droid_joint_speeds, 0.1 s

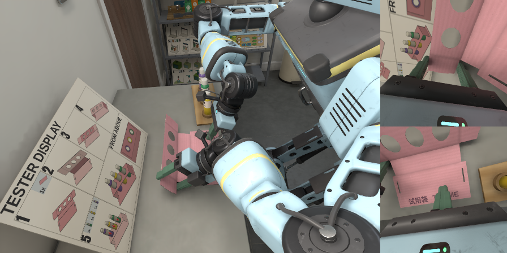R joints 128 2 -102 112 67 -85 110, 423 65 48, 41 2 -91, 6 -100 1, 0. L joints -49 128 58 132 19 -70 14, 543 228 48, 80 1 -60, -60 -2 -80, 68. Torso joints 326. Base. Camera 437 568 594, 7 -71 -70, -100 -1 -9

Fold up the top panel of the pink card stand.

[0.00, 0.00, 0.00, 0.00, 0.00, 0.00, 0.00, 1.00, -0.02, -0.02, 0.00, 0.03, -0.07, -0.01, 0.03, 0.25, 0.000, 0.000, 0.000, 0.00]
